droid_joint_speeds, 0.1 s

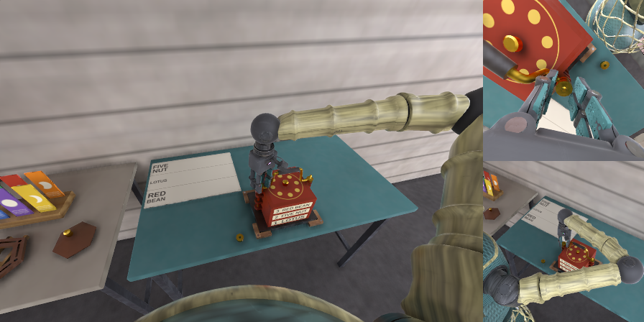R joints 113 51 68 129 99 79 46, 566 -162 187, 0 0 -100, -47 88 0, 31. Torso joints 617. Base. Head -10 41. Camera 133 -16 694, 74 -13 -66, -17 -98 0

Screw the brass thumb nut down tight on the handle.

[0.02, 0.01, 0.01, 0.03, -0.06, -0.01, -0.10, 0.64, 0.001, 0.000, 0.000, 0.00, 0.00, 0.00]
